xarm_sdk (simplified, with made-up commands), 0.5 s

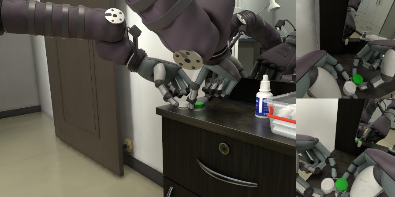R 672 -435 637, 14 41 -90, 96 -27 3, 12, tips 16 22 139, 14 61 140, 7 38 66, -9 36 57, -23 36 52. L 674 -395 639, -30 -65 -70, -91 42 0, 20, tips 15 -16 140, 15 -68 140, 7 -35 80, -9 -32 70, -22 -32 63. Camera 92 -680 789, 81 54 -21, 55 -84 -4
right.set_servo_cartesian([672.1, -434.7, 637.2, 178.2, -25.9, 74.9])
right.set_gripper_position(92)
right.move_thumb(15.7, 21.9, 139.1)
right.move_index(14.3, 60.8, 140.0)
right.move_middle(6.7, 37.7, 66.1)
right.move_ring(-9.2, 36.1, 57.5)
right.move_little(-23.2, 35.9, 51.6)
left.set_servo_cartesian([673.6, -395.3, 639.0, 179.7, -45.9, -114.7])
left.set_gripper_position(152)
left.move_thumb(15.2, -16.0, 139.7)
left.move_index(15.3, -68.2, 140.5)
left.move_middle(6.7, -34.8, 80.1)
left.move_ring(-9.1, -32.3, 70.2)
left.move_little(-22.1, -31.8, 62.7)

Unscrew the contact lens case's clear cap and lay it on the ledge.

right.set_servo_cartesian([672.2, -434.7, 636.9, 178.1, -25.9, 74.9])
right.set_gripper_position(0)
right.move_thumb(15.8, 36.5, 135.9)
right.move_index(16.6, 46.4, 135.1)
right.move_middle(6.7, 37.7, 66.0)
right.move_ring(-9.2, 36.2, 57.4)
left.set_servo_cartesian([673.4, -395.2, 637.8, 179.8, -45.9, -114.7])
left.set_gripper_position(89)
left.move_thumb(15.2, -22.1, 139.7)
left.move_index(15.3, -62.5, 140.5)
left.move_middle(6.6, -35.5, 79.9)
left.move_ring(-9.1, -32.3, 70.3)
